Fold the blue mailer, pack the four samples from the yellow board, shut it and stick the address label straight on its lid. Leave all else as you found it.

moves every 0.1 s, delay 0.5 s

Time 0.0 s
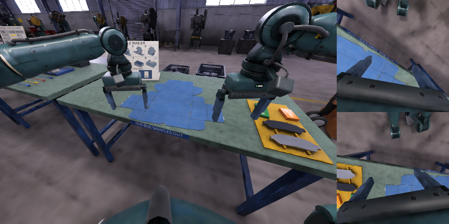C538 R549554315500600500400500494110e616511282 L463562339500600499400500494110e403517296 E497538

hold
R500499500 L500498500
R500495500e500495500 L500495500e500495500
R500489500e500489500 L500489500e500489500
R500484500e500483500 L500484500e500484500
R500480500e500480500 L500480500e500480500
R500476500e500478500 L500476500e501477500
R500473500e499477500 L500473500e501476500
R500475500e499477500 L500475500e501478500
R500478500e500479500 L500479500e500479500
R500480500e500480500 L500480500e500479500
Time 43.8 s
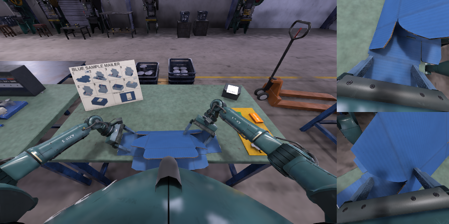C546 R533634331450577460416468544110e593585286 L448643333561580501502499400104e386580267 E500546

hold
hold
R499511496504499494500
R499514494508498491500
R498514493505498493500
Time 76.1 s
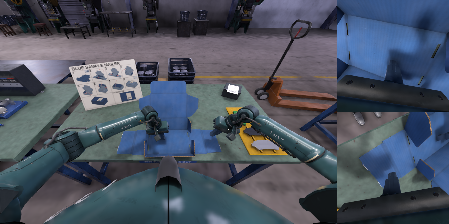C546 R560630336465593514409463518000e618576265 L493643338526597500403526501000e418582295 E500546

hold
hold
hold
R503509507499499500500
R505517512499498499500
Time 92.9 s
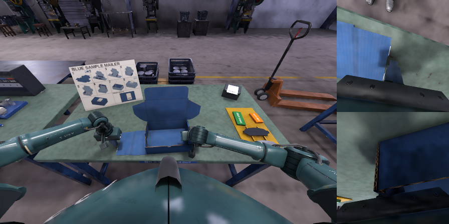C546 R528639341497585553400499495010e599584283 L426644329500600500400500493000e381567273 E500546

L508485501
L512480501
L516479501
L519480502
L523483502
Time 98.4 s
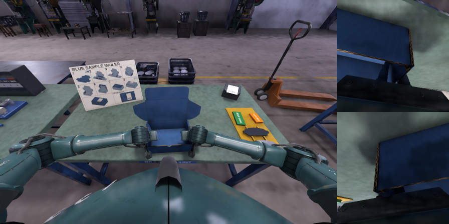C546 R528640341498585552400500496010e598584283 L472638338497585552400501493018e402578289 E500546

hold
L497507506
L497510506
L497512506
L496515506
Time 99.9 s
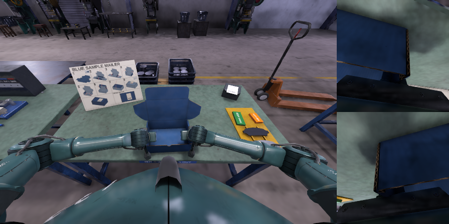C546 R528640342498585552400500496010e598584284 L470639339497584555400500494009e402579288 E500546

hold
L496514505501499500509
hold
hold
hold
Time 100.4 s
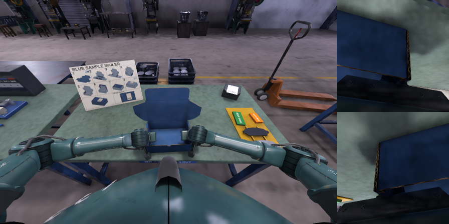C546 R528640342498585552400500496010e598584284 L470640339497584554400500494010e402579288 E500546

hold
R501506502502500499490 L498508503502499501490
R500500502 L499503501
R499496502 L499498501
R499492501503501499500 L500494501
R500488495502504499500 L500489500501502501500
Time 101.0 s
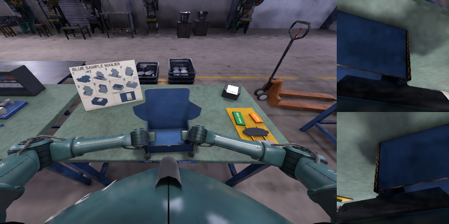C546 R528640342498585552400500496010e598584284 L470640338497585553400501494010e402579288 E500546

R501487490500506500500 L501487500500504501500
R501491492500505500500 L501491500500503501500
R500497497500503499500 L500497500500501500500
hold
hold
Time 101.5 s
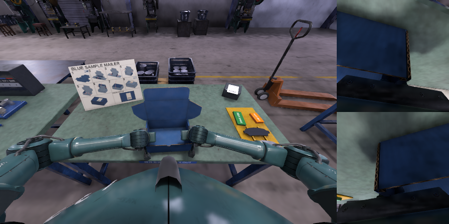C546 R528637340498584554400500496009e599583283 L470638337497584555400500494009e401579287 E500546

hold
B500497500
B500492500
B500486500
B501481500
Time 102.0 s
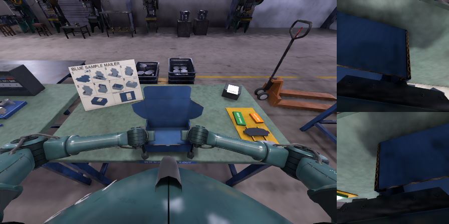C546 R528634338500584554400500501009e599583283 L470635337500584555400500499009e399576287 E500546

L501500500 B501475500
B501471500
B501468500
B501466500
B501463500
B501462500
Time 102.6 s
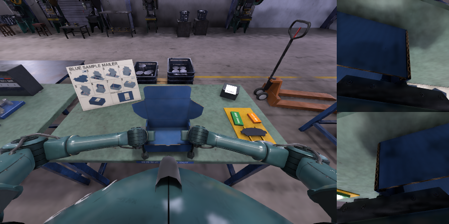C546 R528634338500584554400500500009e599583283 L470635337500584555400500499009e400576287 E500546

B501462499
B501464499
B501466500
B501469500
B501472500
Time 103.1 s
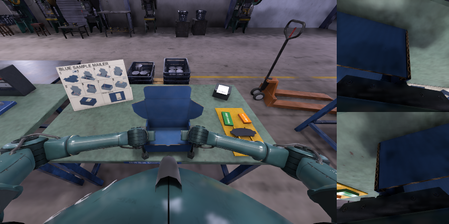C546 R528634338500584554400500501009e599583282 L471635337500584555400500499009e400576287 E500546

B501477500
B500482500
B500487500
B500493500
hold
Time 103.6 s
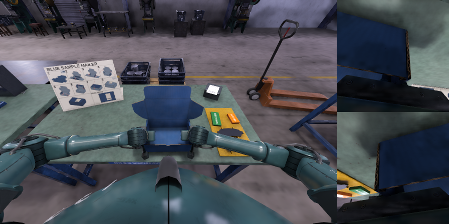C546 R528634338500584554400500501009e599583282 L470635337500584555400500499009e399576287 E500546

hold
hold
hold
hold
R500506500500500500500 L500506500500500500500
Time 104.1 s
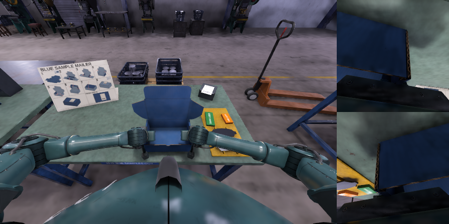C546 R528634338500584554400500500009e598583283 L470635338500584555400500499009e399576287 E500546

R500511500 L500511500
R500514500e499500501 L500514500
R500512500500500500524e499497504 L500512500500500500524
R499506500e499497504
L500505500
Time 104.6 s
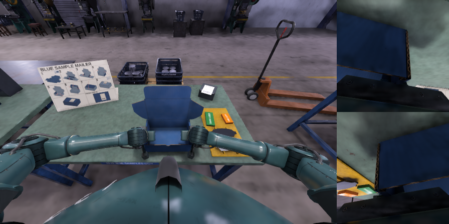C546 R528634338500584554400500500009e599583282 L470635337500584555400500499009e399576287 E500546

R498503499 L501505499
R497500499 L501502498
R497490498 L501492497
R499478497 L500480496
R500464494 L500464495
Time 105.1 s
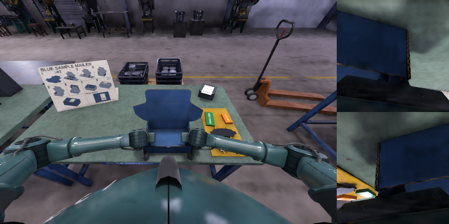C546 R528639338499584554400499500018e599583283 L471639338500584554400501499021e400578287 E500546

R500456490 L499455490501499501540
R500453489 L496453486499499500540
R502456489500502500540 L490458483496498500540
R510473492498508502540 L479471479491495499533
R519491495496514504540 L469483474487493498500
